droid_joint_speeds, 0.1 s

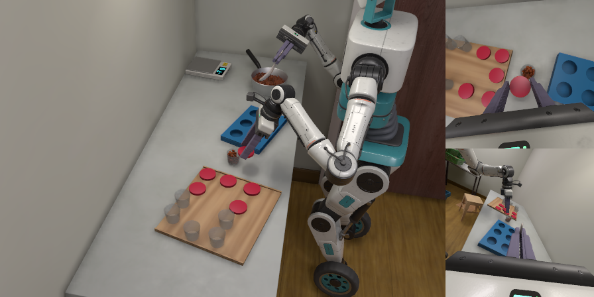R joints 16 5 6 122 -100 96 115, 415 -39 224, 18 95 -24, 91 -8 40, 3. L joints -6 61 10 136 -130 97 50, 392 390 88, 41 13 -90, 29 -96 -1, 57. Torso joints 359. Base. Camera 11 1566 1091, 29 -72 -63, -93 -37 1

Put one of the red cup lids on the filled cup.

[0.00, 0.00, 0.00, 0.01, 0.00, 0.00, 0.00, 1.00, 0.29, -0.05, -0.41, 0.19, -0.11, 0.17, 0.29, 0.57, 0.001, 0.000, 0.000, 0.00]
